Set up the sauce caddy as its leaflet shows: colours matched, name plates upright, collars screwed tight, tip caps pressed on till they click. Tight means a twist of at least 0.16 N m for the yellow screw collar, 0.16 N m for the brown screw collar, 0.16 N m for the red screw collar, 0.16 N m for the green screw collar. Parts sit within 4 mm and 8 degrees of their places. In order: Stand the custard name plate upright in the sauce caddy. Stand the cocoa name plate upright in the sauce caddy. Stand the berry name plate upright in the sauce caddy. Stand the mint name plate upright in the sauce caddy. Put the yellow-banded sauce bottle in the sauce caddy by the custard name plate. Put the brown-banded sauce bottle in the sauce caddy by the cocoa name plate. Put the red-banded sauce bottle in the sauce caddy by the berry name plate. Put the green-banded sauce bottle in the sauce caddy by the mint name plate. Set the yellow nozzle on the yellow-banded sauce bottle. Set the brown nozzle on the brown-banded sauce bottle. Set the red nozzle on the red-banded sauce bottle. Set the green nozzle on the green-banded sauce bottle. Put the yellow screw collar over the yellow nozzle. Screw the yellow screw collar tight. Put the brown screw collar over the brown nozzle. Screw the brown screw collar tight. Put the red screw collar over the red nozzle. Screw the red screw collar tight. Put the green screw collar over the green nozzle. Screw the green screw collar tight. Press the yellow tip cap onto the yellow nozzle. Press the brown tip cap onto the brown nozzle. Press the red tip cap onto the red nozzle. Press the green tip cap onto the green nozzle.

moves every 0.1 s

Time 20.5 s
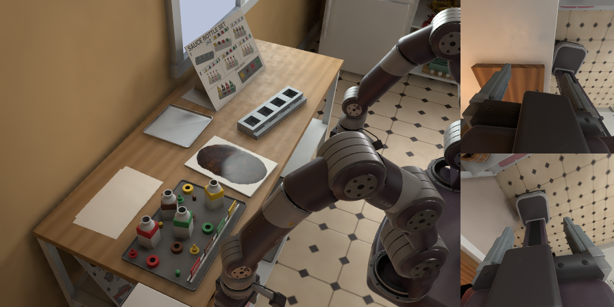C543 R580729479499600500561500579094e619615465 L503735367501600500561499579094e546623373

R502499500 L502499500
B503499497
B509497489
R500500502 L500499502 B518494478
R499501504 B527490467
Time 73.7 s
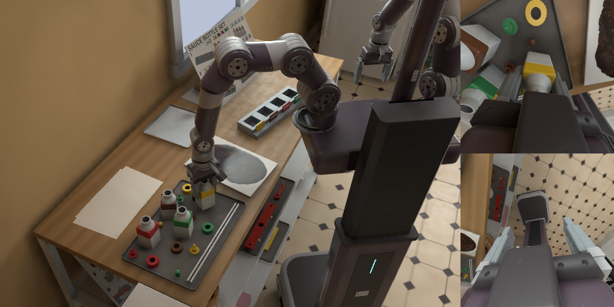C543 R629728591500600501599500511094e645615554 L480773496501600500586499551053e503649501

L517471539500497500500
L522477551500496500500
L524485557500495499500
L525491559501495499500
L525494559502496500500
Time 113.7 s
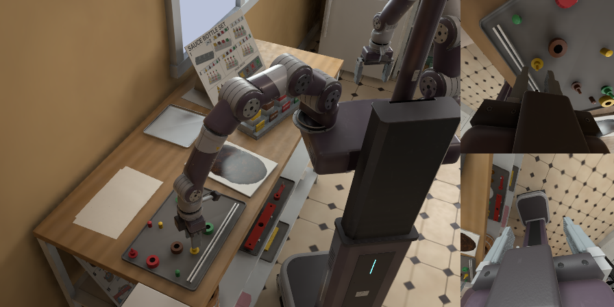C543 R629729591500600501599500511094e645615554 L473777449501600500453500588032e506663473

L501502500
L501510500
L501519501
L501523501
L501522500
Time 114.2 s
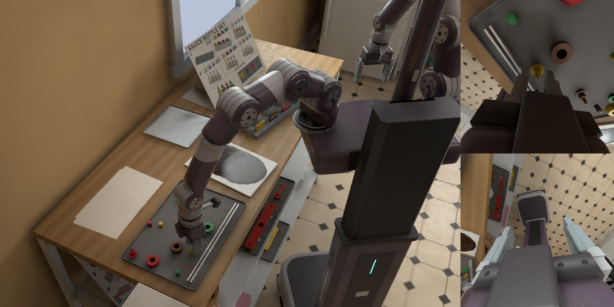C543 R629728591500600501599500511094e645615554 L473786449501600500453500588032e505670472

L501514500
L501504501500500501468
hold
L501499500
hold
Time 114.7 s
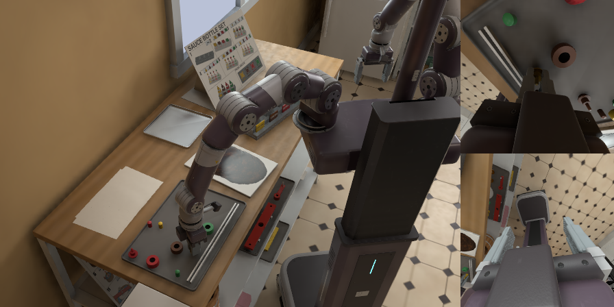C543 R629729591500600501599500511094e645615554 L473789449501600501453500588014e504673472

L501498501
L502491504
L503483510
L507478527
L511477544
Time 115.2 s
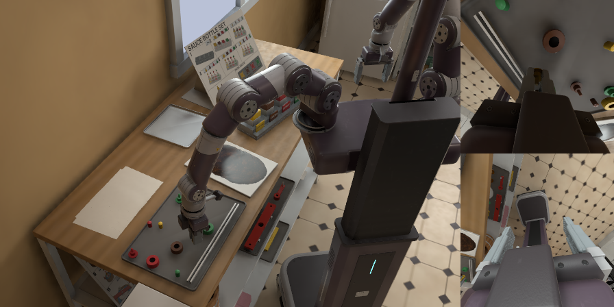C543 R629728591500600501599500511094e645615554 L475781457500600500453500588014e505665475

L513479554
L514482557
L515485556502500499500
L516486556
L516487556
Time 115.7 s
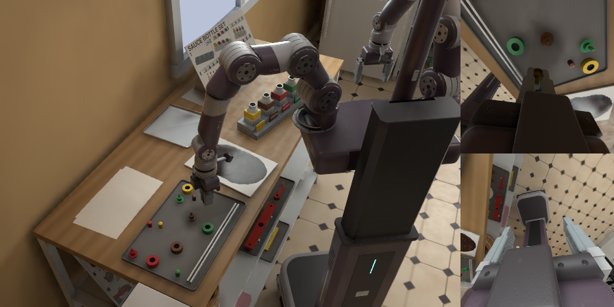C543 R629729591500600501599500511094e645615554 L483772488501600500453500588014e506650493

L517487556
L518488557
L517488557
L518489557501501500500
L518489557
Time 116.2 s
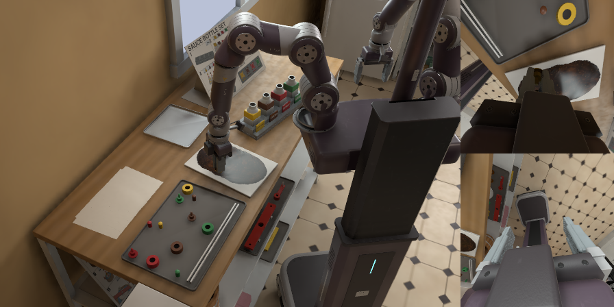C543 R629729591500600501599500511094e645615554 L493766519500600499454501589014e510641515

L519489557
L520489556
L520489556
L520489556
L521489556
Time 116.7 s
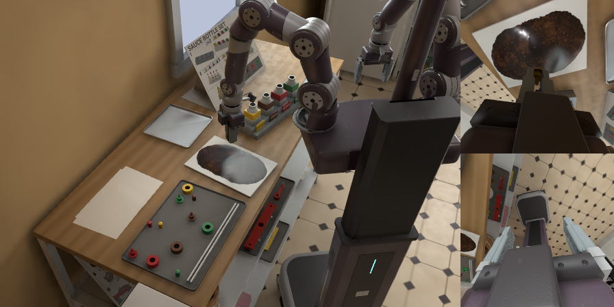C543 R629729591500600501599500511094e645615554 L504760549500600499454501589014e520636538

L521489556
L522489556501501499500
L523489555
L523490554
L523490555
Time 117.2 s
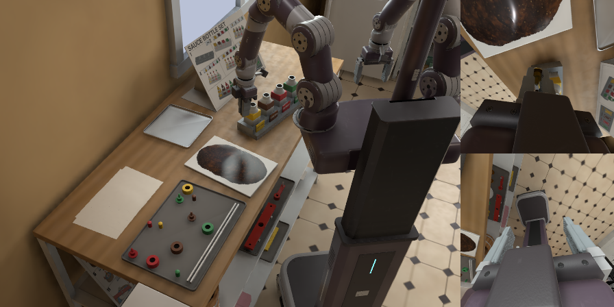C543 R629729591500600501599500511094e645615554 L516755579500600498454501589014e533634554

L523491554
L522494550
L516502534
L508508516
L503506505
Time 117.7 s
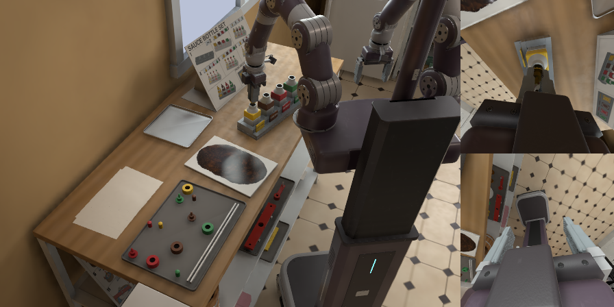C543 R629729591500600501599500511094e645615554 L524756597500600499454501589014e540638565

hold
hold
hold
hold
hold
hold
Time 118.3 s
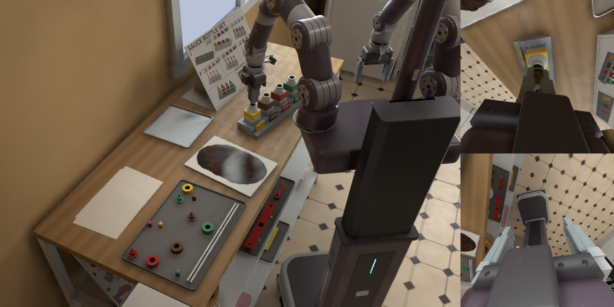C543 R629729591500600501599500511094e645615554 L524756597500600499454501589014e540638565

hold
L501499499
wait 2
L500502500
L499505499
L499506499
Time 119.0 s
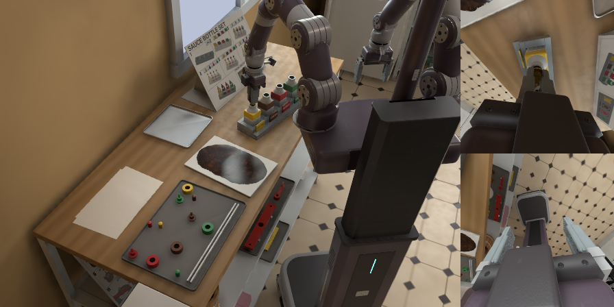C543 R629729591500600501599500511094e645615554 L524758597500600499454501589014e539640566

L500505499
L501504499
L501504499
L501503499
L501502499
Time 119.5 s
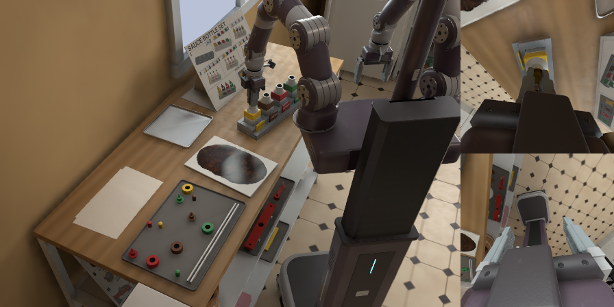C543 R629729591500600501599500511094e645615554 L523760597500600499454501589014e538642567

L501501499
hold
hold
L501500499500500500517
hold
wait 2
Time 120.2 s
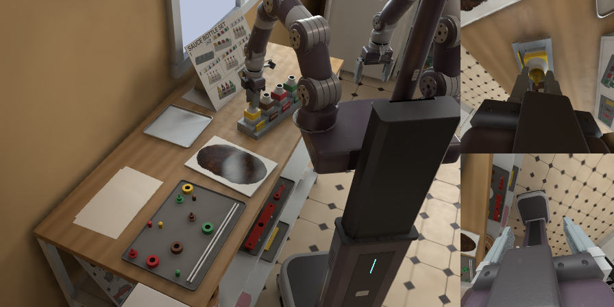C543 R629729591500600501599500511094e645615554 L524761597501600499454501589031e538642567

L501494499
L501486499
L499479494
L495476485
L488481471500501500500
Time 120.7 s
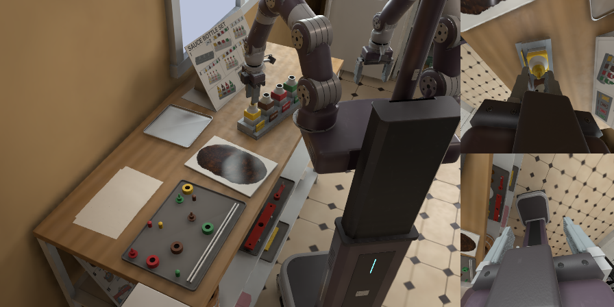C543 R629729591500600501599500511094e645615554 L522753595500600500454500589031e539636562

L480492455500502500500
L476500446499502500500
L475505443499502500500
L475507443499503500500
L476508442499503501500
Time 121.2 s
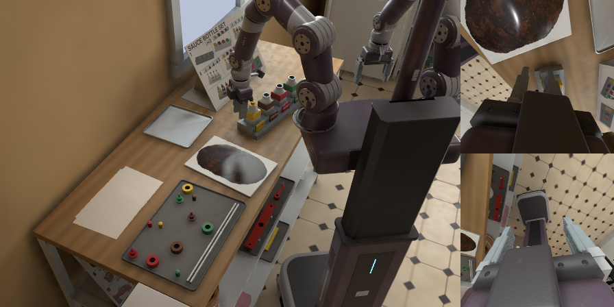C543 R629729591500600501599500511094e645615554 L509753567501600500459500591031e530632547

L476508442499502501500
L476509442499502501500
L476510442499502501500
L477511442499502500500
L476511442499502500500
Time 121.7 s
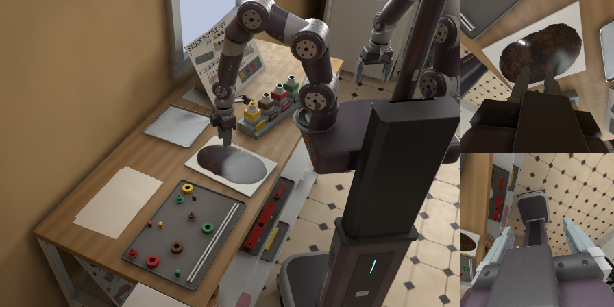C543 R629729591500600501599500511094e645615554 L495758537502600502462499593031e517635529

L476511443498502501500
L476511443498502501500
L476512443499502501500
L477513442499502501500
L477514443498503501500
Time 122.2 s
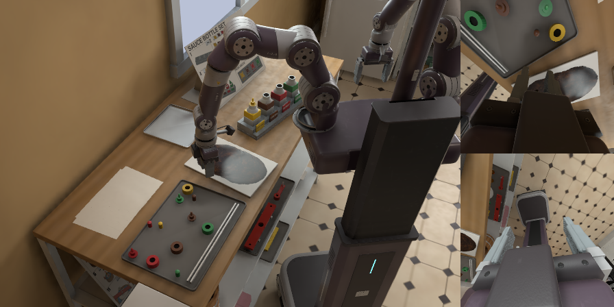C543 R629729591500600501599500511094e645615554 L481765507502600502466499594031e507643508

L477516444
L477518446499502501500
L481519456499502501500
L489518472
L495513487
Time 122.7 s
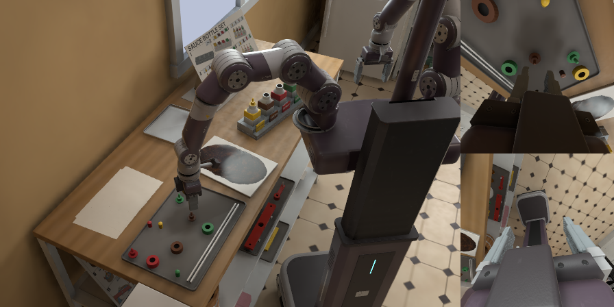C543 R629728591500600501599500511094e646615554 L470775482502600502470499595031e501656492

L499506496
hold
hold
hold
L500510500
